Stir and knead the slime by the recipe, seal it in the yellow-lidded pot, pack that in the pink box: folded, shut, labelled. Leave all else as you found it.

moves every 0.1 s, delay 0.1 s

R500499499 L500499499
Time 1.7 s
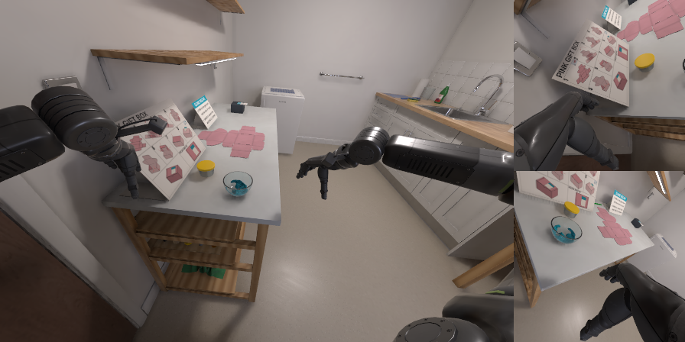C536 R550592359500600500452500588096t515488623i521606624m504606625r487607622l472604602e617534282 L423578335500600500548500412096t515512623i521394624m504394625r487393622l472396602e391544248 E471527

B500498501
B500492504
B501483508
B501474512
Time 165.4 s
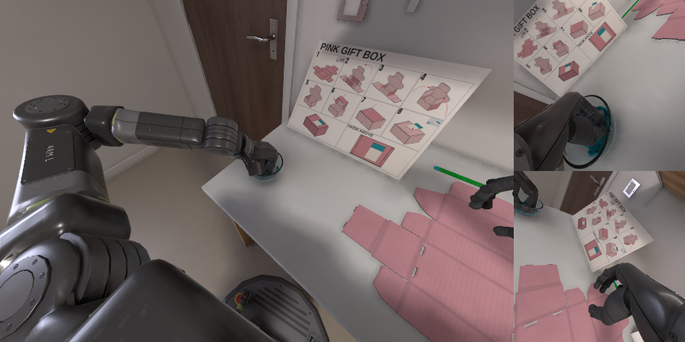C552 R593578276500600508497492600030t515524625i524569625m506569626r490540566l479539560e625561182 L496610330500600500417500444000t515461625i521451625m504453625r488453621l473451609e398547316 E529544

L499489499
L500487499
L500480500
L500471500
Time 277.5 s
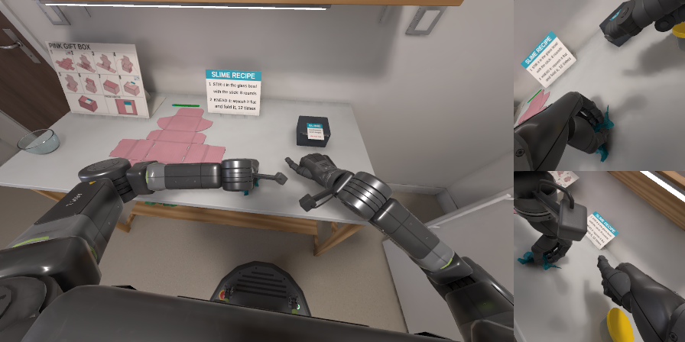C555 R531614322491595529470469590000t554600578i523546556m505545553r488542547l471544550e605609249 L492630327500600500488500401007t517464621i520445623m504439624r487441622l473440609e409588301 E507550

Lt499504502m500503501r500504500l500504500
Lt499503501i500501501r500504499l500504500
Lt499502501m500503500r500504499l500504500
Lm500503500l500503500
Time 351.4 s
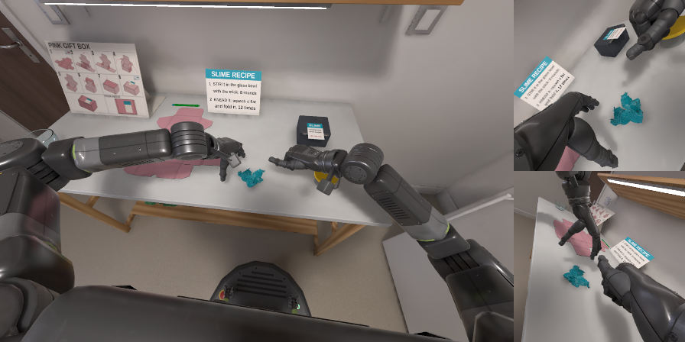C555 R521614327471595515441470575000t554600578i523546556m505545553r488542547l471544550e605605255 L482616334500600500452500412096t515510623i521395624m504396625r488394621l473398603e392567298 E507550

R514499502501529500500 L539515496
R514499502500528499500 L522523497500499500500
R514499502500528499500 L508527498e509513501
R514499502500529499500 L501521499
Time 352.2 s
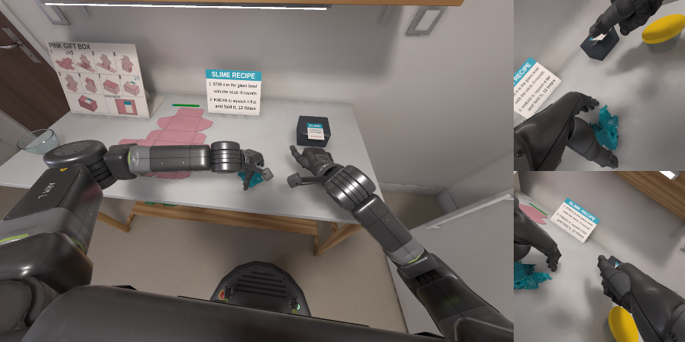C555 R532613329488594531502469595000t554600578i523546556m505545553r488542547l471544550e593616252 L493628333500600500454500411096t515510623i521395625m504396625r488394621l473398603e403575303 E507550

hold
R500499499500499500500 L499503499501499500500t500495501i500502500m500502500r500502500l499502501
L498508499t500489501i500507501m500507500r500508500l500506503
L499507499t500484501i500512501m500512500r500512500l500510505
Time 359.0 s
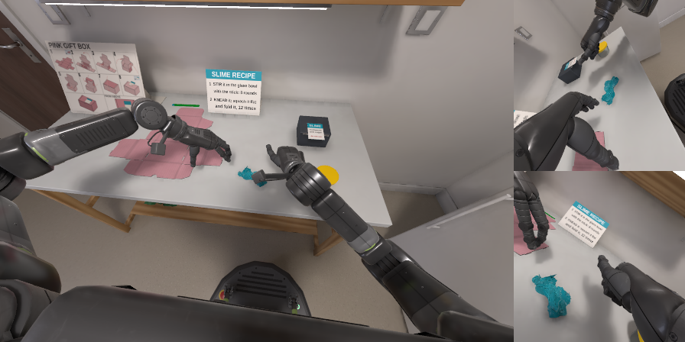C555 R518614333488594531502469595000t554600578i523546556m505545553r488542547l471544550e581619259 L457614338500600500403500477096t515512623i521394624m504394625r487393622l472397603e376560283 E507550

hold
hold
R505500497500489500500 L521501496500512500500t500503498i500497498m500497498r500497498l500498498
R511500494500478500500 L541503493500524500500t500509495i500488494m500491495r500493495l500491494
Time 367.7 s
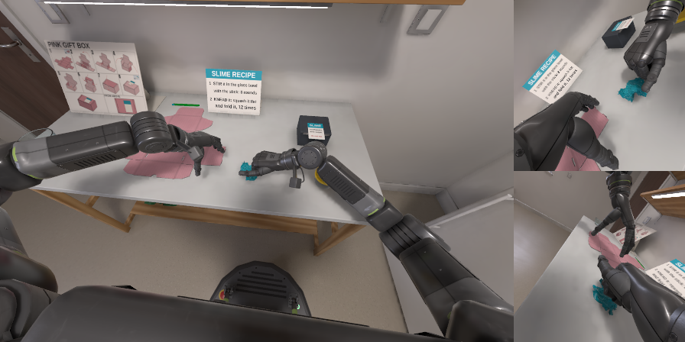C555 R498626330467594500411469534000t554600578i523546556m505545553r488542547l471544550e591605271 L457613338500600500447500415096t515512623i521394624m504393625r487393622l473397603e374559280 E507550

R547472490e535482486
R549474490
R538479492
R520489495
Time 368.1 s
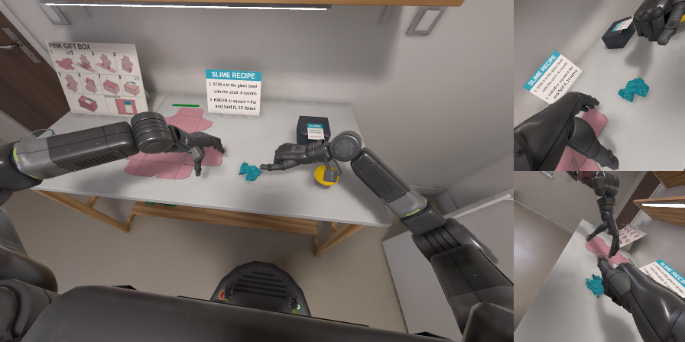C555 R517615327467594500411469535000t554600578i523546556m505545553r488542547l471544550e604599265 L456614338500600500447500415096t515512623i521394624m504393625r487393622l473397603e374559280 E507550

hold
hold
hold
R504500502500511500500 L525502499500490500500t500502500i500498500m500499500r500499499l499497498
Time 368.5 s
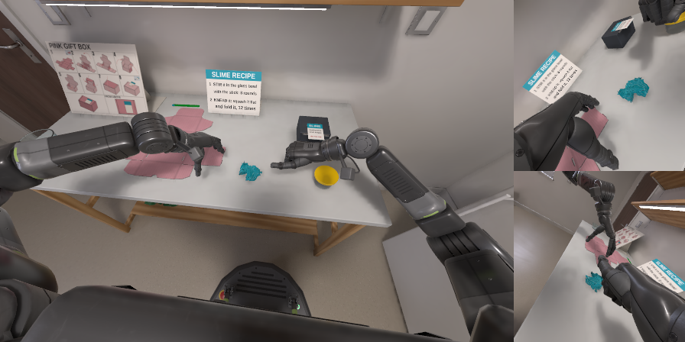C555 R519613326467594499411469534000t554600578i523546556m505545553r488542547l471544550e605598264 L456614338500600500447500415096t515512623i521394624m504393625r487393622l473397603e374559280 E507550

R507500504500522499500 L549505500500481501500
R510500504500528500500 L563506500500477501500e555516556
R510500505500528500500 L561506501500477501500e562515552
R508499505500528500500 L551510500501480500500e557516539
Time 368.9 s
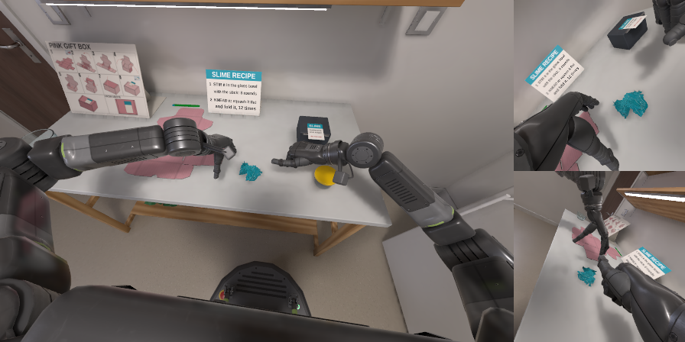C555 R522614329469595508425470560000t554600578i523546556m505545553r488542547l471544550e609599258 L475616339500600499470499405096t515514622i521394624m504392625r487392621l472397603e393565300 E507550

R507498505501528500500 L538517499501485500500e547518525
R506498504501528500500 L520525499501492500500e527517511
R506499505500529500500 L507528498500497500500
R506500506500529500500 L500520499
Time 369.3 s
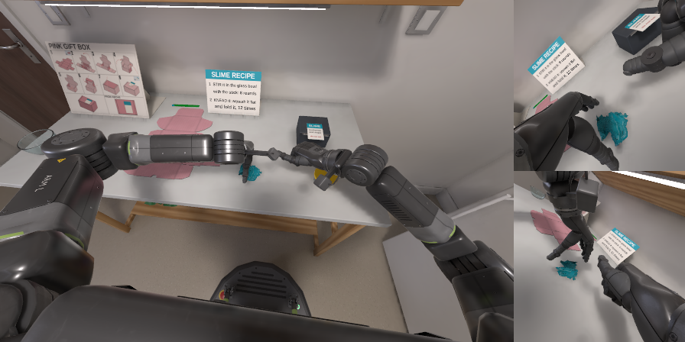C555 R525614331474595520454470584000t554600578i523546556m505545553r488542547l471544550e605605255 L488624339500600500488500401096t515514622i521394624m504392625r487392621l472397603e406572306 E507550

R507499506500529499500 L499507499
R507500505500528499500
R506499505500526499500
R504499503500518499500
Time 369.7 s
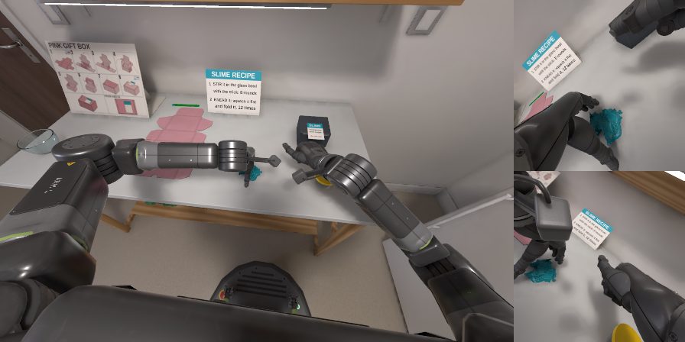C555 R529614334484594529492470595000t554600578i523546556m505545553r488542547l471544550e595613257 L489628338500600500488500401096t515514622i521394624m504392625r487392621l472397603e407573306 E507550

hold
hold
R500500499
hold
hold
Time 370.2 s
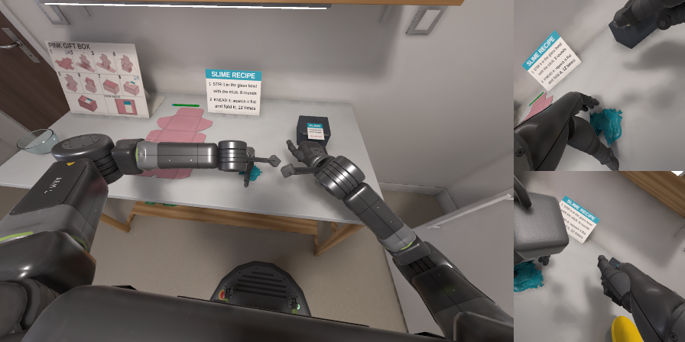C555 R530614335488595530502470595000t554600578i523546556m505545553r488542547l471544550e592614258 L488628339500600500488500401096t515514622i521394624m504392625r487392621l472397603e406573306 E507550

L500504500t500490502i500506501m500506500r500505501l500505503
L500508500t500485502i500511501m500512500r500510501l500510505
L500507499t500484502i500512501r500511501l500510505
L500502499501500500500m500512500r500512500l500510504
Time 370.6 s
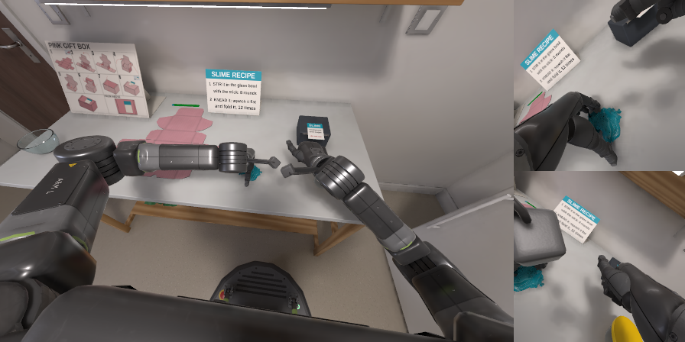C555 R530614335488595530502470595000t554600578i523546556m505545553r488542547l471544550e592614258 L488630339500600500488500401087t515504624i521404627m504401625r487399622l472403606e407574305 E507550

L501499498i500508499m500513500r500511500l500511502
L501498497i500510500m500513501r500511500l500511501
L501498497t500498498i500510500m500512500r500512500l500512500
L502498498t500493499i500512500m500512500r500512500l500511500
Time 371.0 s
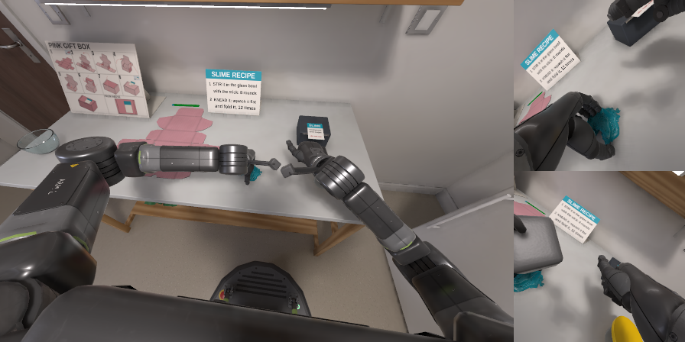C555 R530614335488595530502470595000t554600578i523546556m505545553r488542547l471544550e592614258 L489630338500600500488500401064t515496625i521416626m504417626r487415622l472419609e407575305 E507550

L502499497t500490500i500511500m500512500r500512500l500505500
L502499497t500489500i500511500m500505500r500510500l500504500
Lt500489500i500506500m500505500r500505500
L502498497t500489500i500504500r500504500
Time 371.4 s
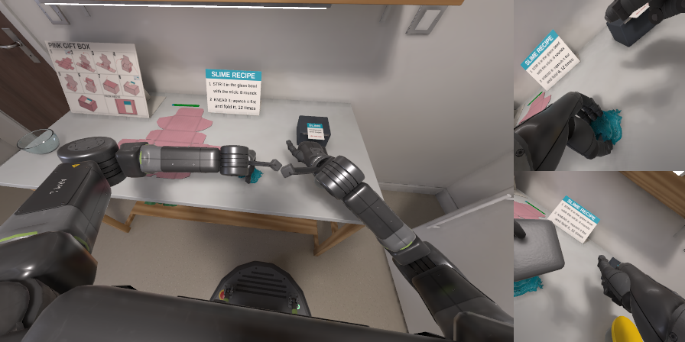C555 R530614335488595530502470595000t554600578i523546556m505545553r488542547l471544550e592614258 L490630338500600500488500401043t515485625i521428626m504426625r487427622l472426609e408575306 E507550

Lt501491499i500507499m500505499r500507500l500506500
L502499497t502481496i499514497m500509498r500509500l500508500
L502499497t502476493i499518495m500511497r500509500l500509500
L502499497t501484496i500512497m500508499r500507500l500507500
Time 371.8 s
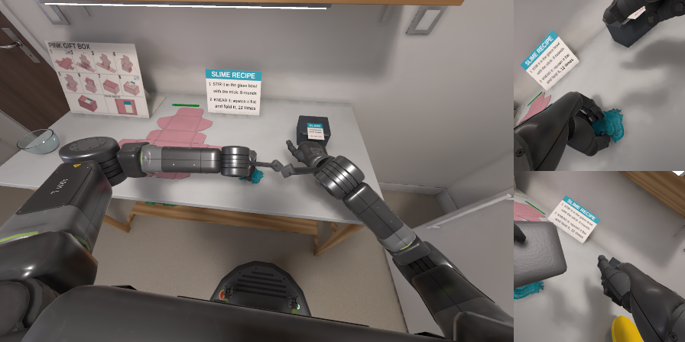C555 R530614335488595530502470595000t554600578i523546556m505545553r488542547l471544550e592614258 L490630337500600500488500401017t516469622i520439624m504435624r487436622l472434609e408575306 E507550

L501499497t500495499i500506499r500506500l500506500
L501499497t500503502i500502501m500503501r500505500l500505500
L501499497t499504502r500505499l500504500
L502499497t500504501r500504499l500504500
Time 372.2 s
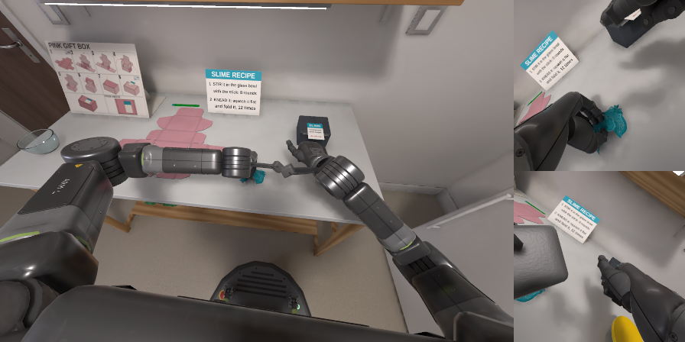C555 R530614335488595530502470595000t554600578i523546556m505545553r488542547l471544550e592614258 L491630336500600500488500401013t516468623i521441625m504439625r487442622l472440609e409575306 E507550

L502499497m500503500r500504500l500504500
L502499497t500501500i500502500r500504500
L501499497t500501500
L501499497t499501501i500501500
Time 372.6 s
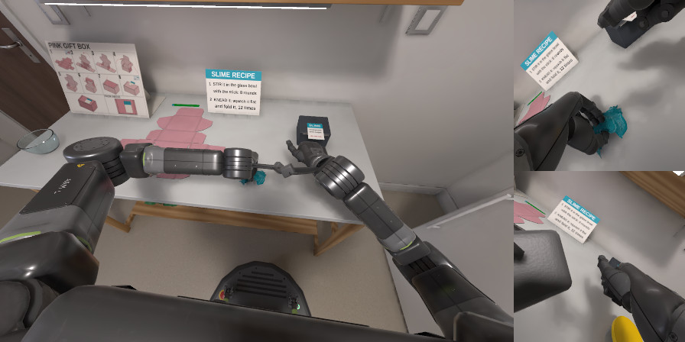C555 R530614335488595530502470595000t554600578i523546556m505545553r488542547l471544550e592614258 L492630335500600500488500401014t516471623i521442625m504441625r487446622l472444609e409576306 E507550

Ll500501500
hold
Li500501500m500501500r501501500l500502500
hold
Lr500501500l500501500
Lt500509502i501489503m500489503r499488503l497488502
Lt500526502i501471503m500474504r499470505l496469501
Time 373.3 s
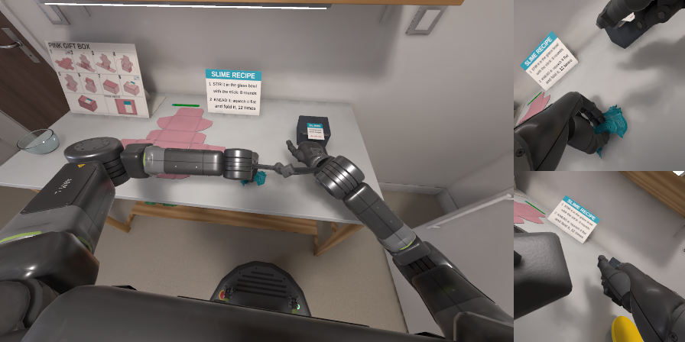C555 R530614335488595530502470595000t554600578i523546556m505545553r488542547l471544550e592614258 L492630335500600500488500401015t515473624i521443625m504442625r487447622l472446609e409576306 E507550

Lt501533500i500456500m500455500r499450500l499456495
Lt500531497i500461496m500461498r501458497
Lm500469495
L500500500i500492498m500488497r501490497l502490495
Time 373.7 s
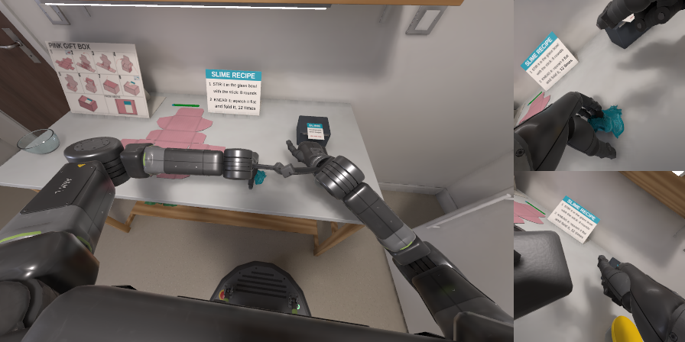C555 R530614335488595530502470595000t554600578i523546556m505545553r488542547l471544550e592614258 L492630335500600500488500401094t515507625i521398625m504398626r487398623l470403606e409576306 E507550

Lm500498499r500497499
L500495499
L496478499500502500500m500503501
R496500499 L491461500500505500500e486476500
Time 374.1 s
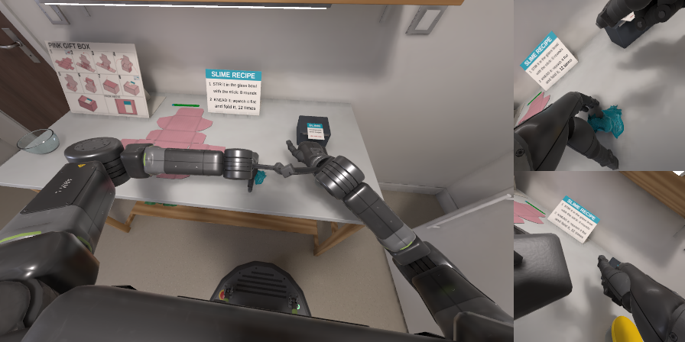C555 R530614335488595530502470595000t554600578i523546556m505545553r488542547l471544550e592614258 L492629335500600500488500401096t515512623i521395625m504392625r487393622l472395602e409574306 E507550

R476507500 L483465501500515500500e470473492
R455515500 L475480502500526500500e457478480
R442518500 L468492502499532500500
R440517500501500500500 L465494503499533499500
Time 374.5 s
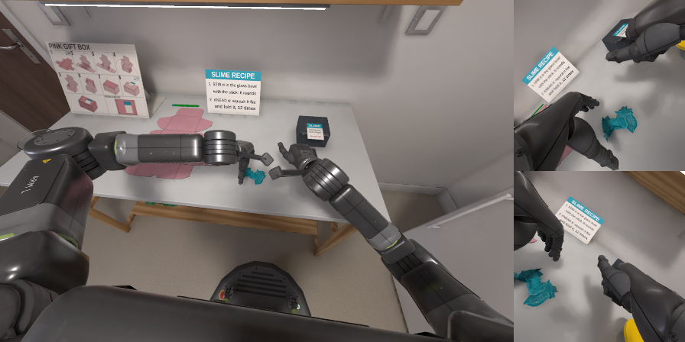C555 R517618336488595530502470595000t554600578i523546556m505545553r488542547l471544550e580618261 L484618336499600500462500407096t515512623i521396625m504394625r487393622l472395602e393565300 E507550

R441518500 L465495502499534499500
R445519500e456507507 L466495502500533500500
R457523500e468505502 L467494503500533500500
R472526500e480505496 L468494503500532499500
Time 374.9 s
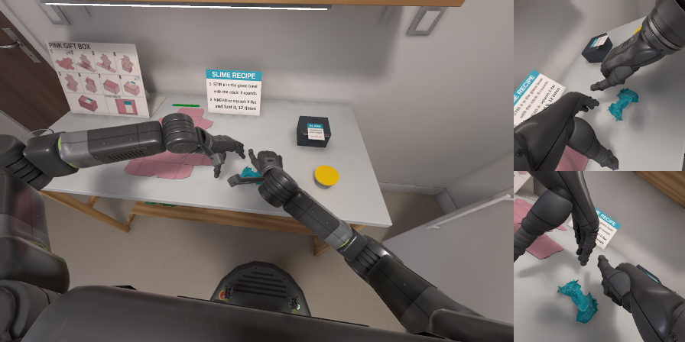C555 R494626336488595530501470595000t554600578i523546556m505545553r488542547l471544550e563621264 L470616337499600500424499435096t515512623i521396625m504394625r487393622l472395602e380559288 E507550

R486527499e492506492 L468494504500532499500
R496524499e499505492 L469495503500531500500
R501520499e503504493 L479496502500522500500
R502515499
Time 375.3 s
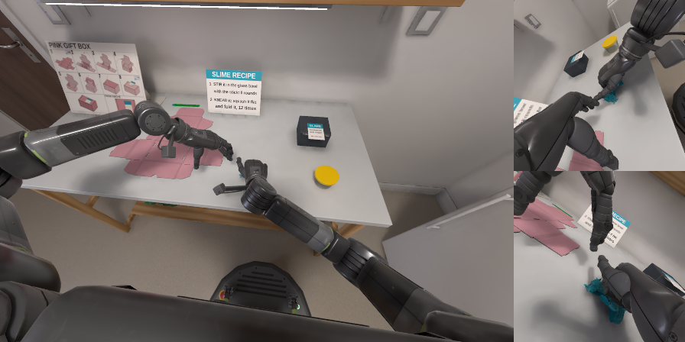C555 R489637336488595531502469595000t554600578i523546556m505545553r488542547l471544550e561623261 L457614339500600500404500474096t515512623i521396625m504394625r487393622l472395602e376558283 E507550

R501514499 L500499499500502500500
R501515499 L501499499
R501513499
R502512499
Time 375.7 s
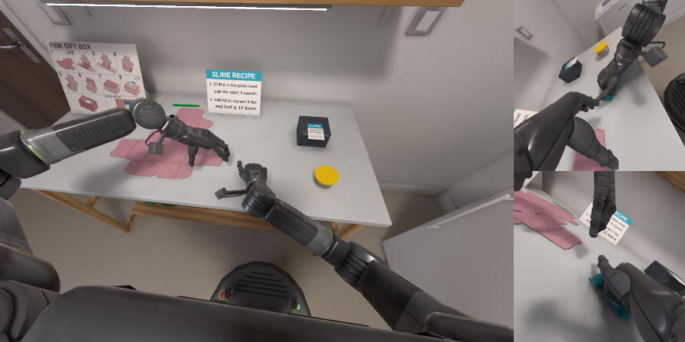C554 R488640337488594532501468595000t554600578i523546556m505544553r488542546l471544550e561624261 L456614339500600500403500478096t515512623i521396625m504394625r487393622l472395602e376558283 E507550

hold
R502509499
R503491499
R505469499e500494510
R515455499e508492513
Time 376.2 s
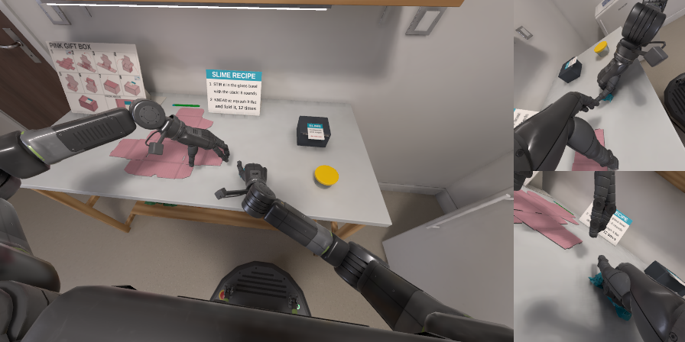C555 R489638336489595530501469595000t554600578i523546556m505545553r488542547l471544550e561623262 L456614338500600500403500477096t515512623i521396625m504394625r487393622l472395602e376558283 E507550

R528456496e517492509
R541465495e528494502
R549470494e536493498
R553474494e540492495
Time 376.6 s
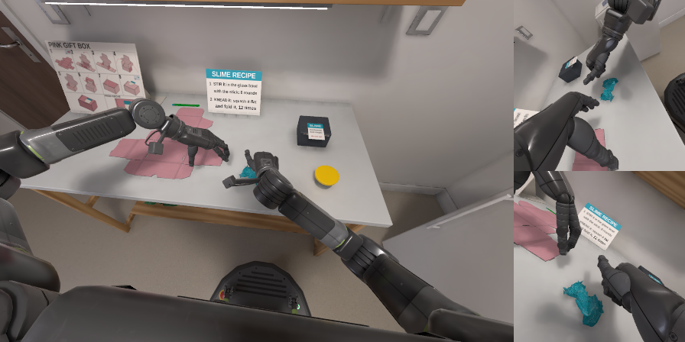C555 R501621335488594531501469595000t554600578i523546556m505545553r488542547l471544550e572620263 L456614338500600500403500477096t515512623i521396625m504394625r487393622l472395602e376558283 E507550

R551476494e539490493
R533483496e525492495
R513493497e509497498
Re501500501
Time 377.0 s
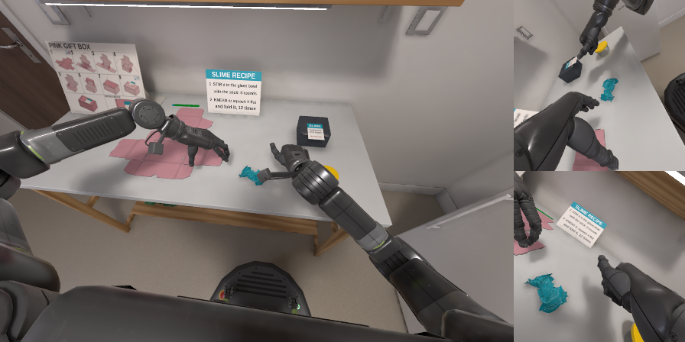C555 R518614333488594531501469595000t554600578i523546556m505545553r488542547l471544550e582617261 L455614339500600500403500478096t515512623i521396625m504394625r487393622l472395602e376558283 E507550

hold
R501499500500499500500 L503498499500501500500t500502499i500496498m500498499r500498499l500498499
R506499498500490500500 L519500497500511500500t500507497i500492496m500494497r500494496l501496497
R512500496500480500500 L537502495500522500500
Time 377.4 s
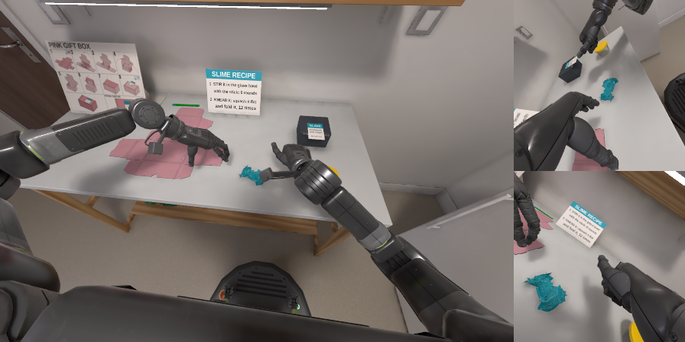C555 R518613333487594530500469595000t554600578i523546556m505545553r488542547l471544550e585616261 L456614338500600500402500479096t515513623i521395625m504393625r487392621l472394602e378559285 E507550

R515500495500473501500 L549504494500528500500t500504497i500493496l500496497
R515500495500471501500 L550504495500529500500t500501499i500495497l499497498e539506537
R514499495500472501500 L548505494500529500500
R514499494500472501500 L545506494501528500500
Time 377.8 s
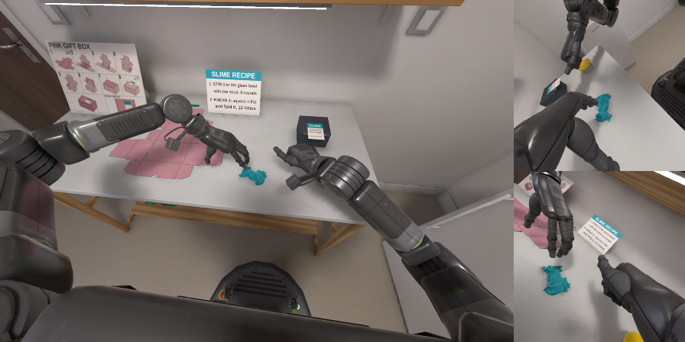C555 R523614331477595523465470588000t554600578i523546556m505545553r488542547l471544550e602607255 L475616336500600499402500519096t515518620i521392623m504388622r487387618l473392600e393562300 E507550

R514498494500472501500 L534511495501522500500l499497498
R514498494500471500500 L522517496500513500500
R513498495500471500500 L510525498500506500500
R512499495500472501500 L503527499
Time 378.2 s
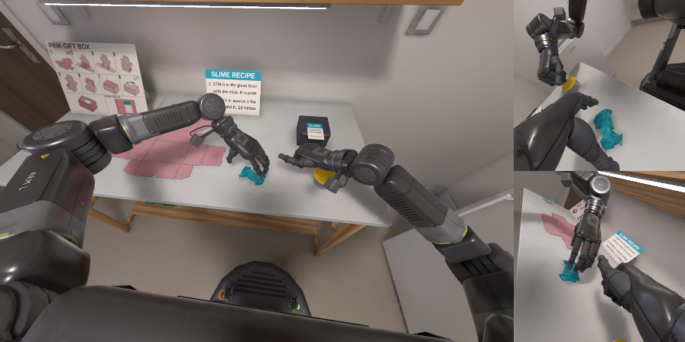C555 R528614328470595513433470567000t554600578i523546556m505545553r488542547l471544550e613596254 L488622335500600500411500545096t515518620i521392623m504388622r487387618l472390598e405567306 E507550

R512499496500472501500 L499519499
R512499496500473501500 L499507499
R507498496500481501500
R503498497
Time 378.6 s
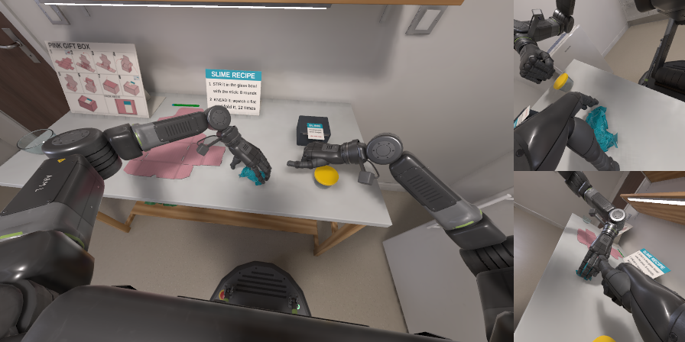C555 R533614326467594501413469537000t554600578i523546556m505545553r488542547l471544550e613593258 L488628335500600500411500545096t515518620i521392623m504388622r487387618l471389598e405570306 E507550

hold
hold
L499504500t500497501i500502500m500503501r500501501l500507505
L498509500t500492504i500510502m500508503r500506504l501511507
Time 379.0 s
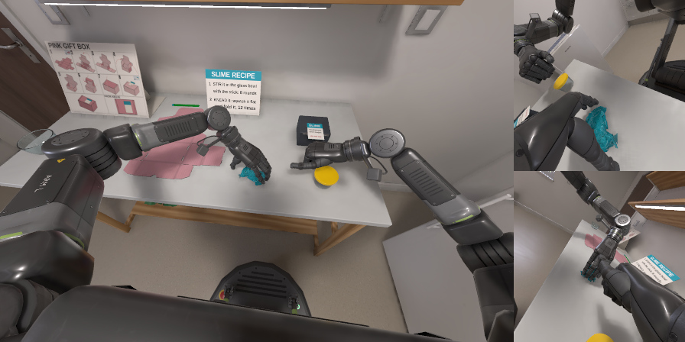C555 R533613326466594499412469535000t554600578i523546556m505545553r488542547l471544550e613593258 L488628335500600500411500545096t515518620i521392623m504388622r487387618l471389598e405570306 E507550

L499508499t500488505i500513502m500512503r500511504l501513508
Lt500489503i500510500m500511502r500512503l501509505
L499500499t500489501m500510500r500511501l500509504
R499499500 L499499499t500490500i500510499m500512500r500512500l500509503e500496501
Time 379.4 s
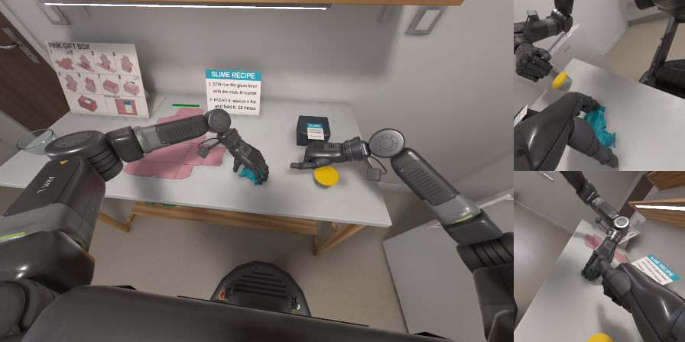C555 R533613326467594499412469535000t554600578i523546556m505545553r488542547l471544550e613593258 L488631335501600500411500545089t515506625i521405626m504399625r487399622l472403606e405571306 E507550

L500498499t500489500i500512500m500513500r500511500l500511502
L501497499t500488500i500513500m500513500r500511500l500512501
Lt500488500i500513500m500512500r500511500
L501498499t500489500i500512500m500512500r500511500l500510499
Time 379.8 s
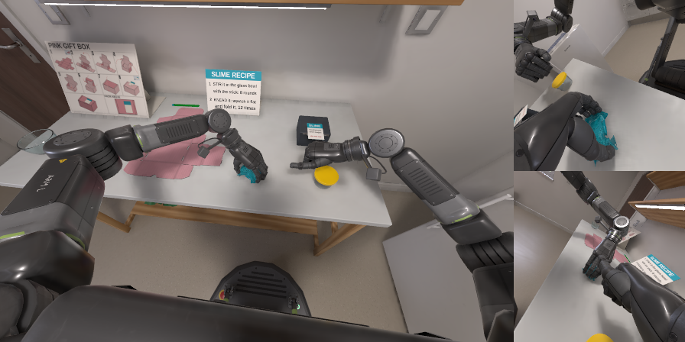C555 R533614326467594499412469535000t554600578i523546556m505545553r488542547l471544550e613593258 L488630335500600500411500545062t515493624i521418625m504414625r487412622l473419610e406570306 E507550

L502498498t500489500i500505500m500512500r500512500l500503500
Lt500490500i500505500m500511500r500511500l500504500
L501499499t500491500i500503500m500505500r500506500l500503500
L501499499t500497500m500504500r500504500
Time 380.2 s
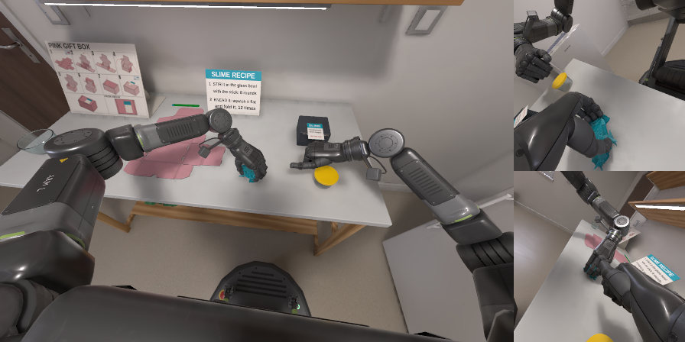C555 R533613326467594499412469535000t554600578i523546556m505545553r488542547l471544550e613593258 L489630334500600500411500545039t515481625i521427625m504427625r487426622l473424609e406570306 E507550

Li501500500m500500501r500503500
L501499498t500490498i500505499m500504499r500507500l500505500
Lt501480495i500510498m500506498l500505500
L502500498t502477494i500512498m500508498r500505499l500505500
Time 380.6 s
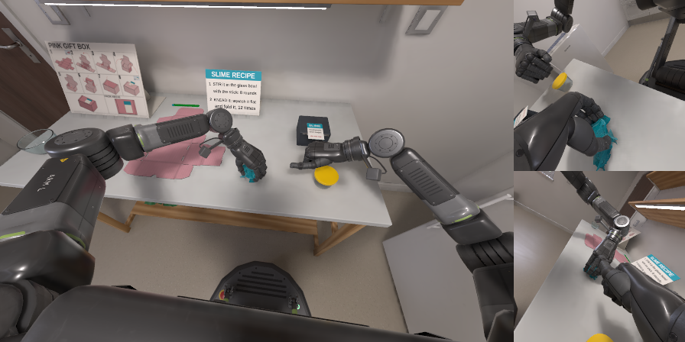C555 R533614326467594499412469535000t554600578i523546556m505545553r488542547l471544550e613593258 L490630334500600500411500545031t515476624i521431625m504429625r487431622l473429609e406570306 E507550

Lt501487497i500507499r500504499l500504500
L501499499t500498500r500505500l500504500
L501499499t499504502i500500501m500502501r500505500l500505500
Lt499505502r500505500
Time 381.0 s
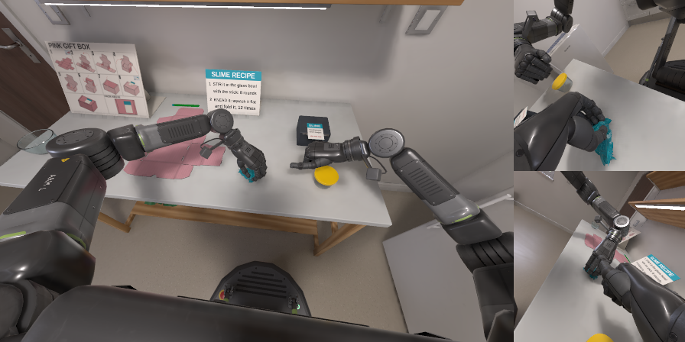C555 R533614326467594499412469535000t554600578i523546556m505545553r488542547l471544550e613593258 L490630334500600500411500545011t517463621i521439624m504435624r487436622l473435609e407570307 E507550

L501500499t499504502i500499501l500503500
L501500499t499503501m500502500r500503500l500503500
L501500499r500503500
L501499499t499502500
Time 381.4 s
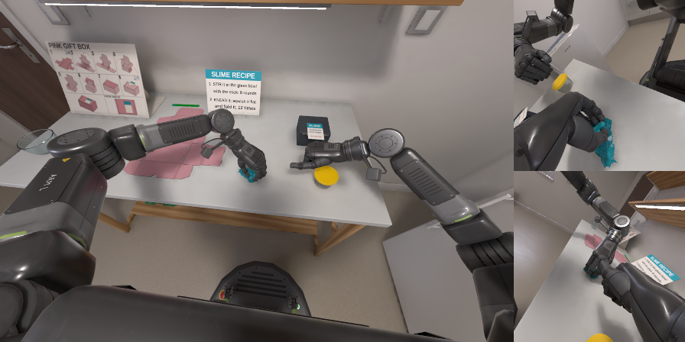C555 R533614326467594499412469535000t554600578i523546556m505545553r488542547l471544550e613593258 L491630334500600500411500545015t516468623i521438625m504437625r487440622l473439609e407570307 E507550

Ll500501500
hold
hold
Lt499505501i500496501m500497501r500496501l499496501
Lt499520503i500480503m500481503r500484504l498484502
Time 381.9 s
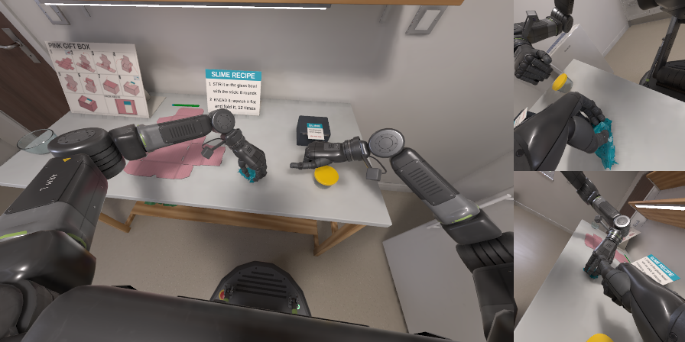C555 R533614326467594499412469535000t554600578i523546556m505545553r488542547l471544550e613593258 L491630334500600500411500545018t516470624i521437625m504437625r487442622l473440609e407570307 E507550

Lt499534502i500467502m500469503r500463501l498466498
Lt500537499i500465499m500466501r500456498l499465494
L499500499t500532495m500475499r501469496l501477494
Lt500520495i500487497m500482497r501484497l502488494
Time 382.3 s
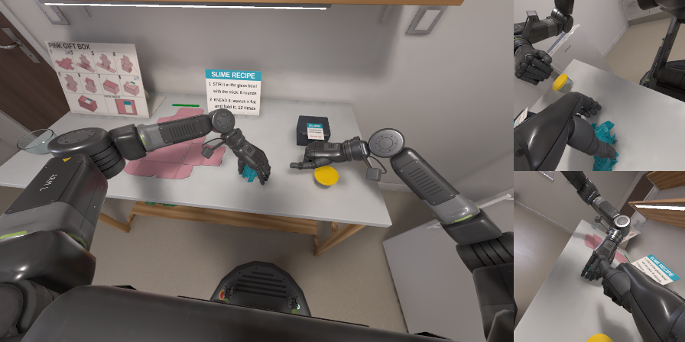C555 R533614326467594499412469535000t554600578i523546556m505545553r488542547l471544550e613593258 L491630334500600500411500545092t515508624i521400626m504402628r487398622l471403606e407570307 E507550

Lt500506498m500484495l501493497
L500499499t500498501m500493498r500498500l501495497
L499488499m500500499
L496469499m500505501l500498499
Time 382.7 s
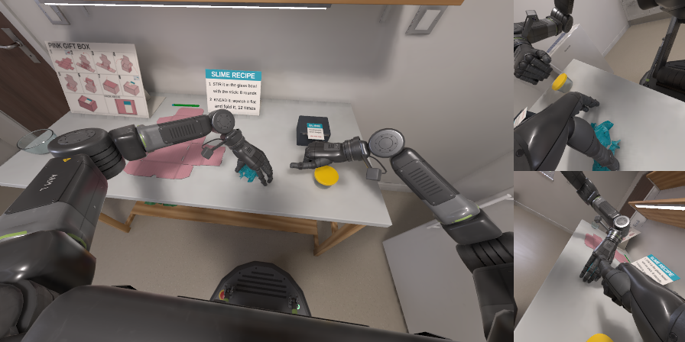C555 R533614326467594499412469535000t554600578i523546556m505545553r488542547l471544550e613593258 L491630333500600500411500545096t515514623i521396625m504389624r488393621l472396603e407570307 E507550

R487503500 L491462501500494500500
R465511503 L486473501500483500500e477483491
R447517505 L481488501500474500500e469487484
R441518507 L477494501500471500500e467490480
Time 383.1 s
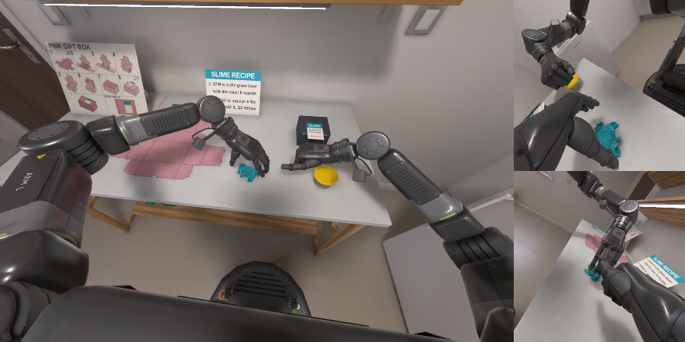C555 R524617327466594499412469535000t554600578i523546556m505545553r488542547l471544550e609595261 L487618334500600500405500531096t515512623i521396625m504394625r488393622l472395602e401564305 E507550

R441518507 L476495502500470500500e469491479
R441518506 L476495502500470500500e472491479
R450521505501500499500 L476495502500471500500e473491478
R464526504 L476496501500471500500e477492479
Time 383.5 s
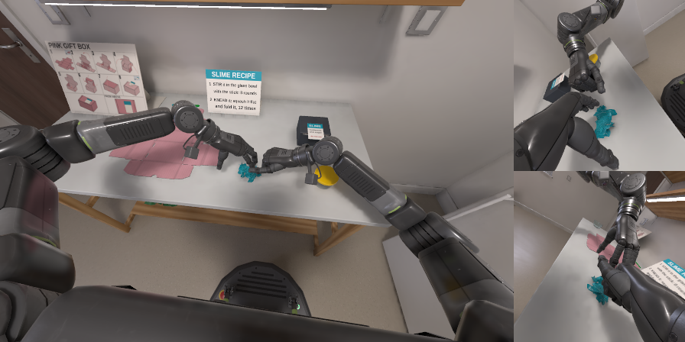C555 R500625330467594499411469535000t554600578i523546556m505545553r488542547l471544550e595602271 L477617335500600500401500488096t515512623i521396625m504394625r488393622l472395602e389560296 E507550

R479529502 L477496501500471500500e480493480
R492527500500500501500 L477495501500470500500
R499522499 L477495502500470500500
R501516499 L477495502500471500500
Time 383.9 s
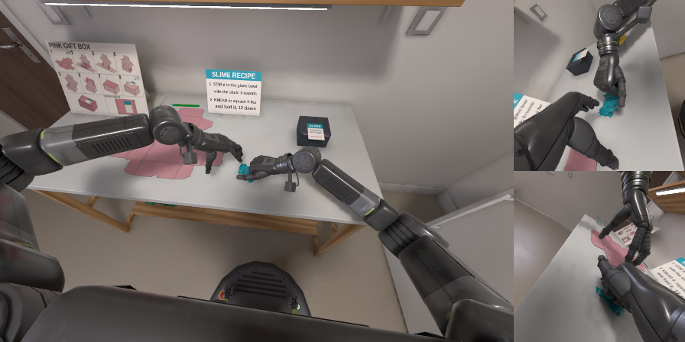C555 R492638331467594499411470534000t554600578i523546556m505545553r488542547l471544550e586607272 L466615336500600500417500444096t515512623i521396625m504394625r488393622l472395602e378557286 E507550

R501514499 L477496502500471500500
R501514499 L477496502500470500500
R501513499 L482496501500477500500
R502512498 L491498501500488500500
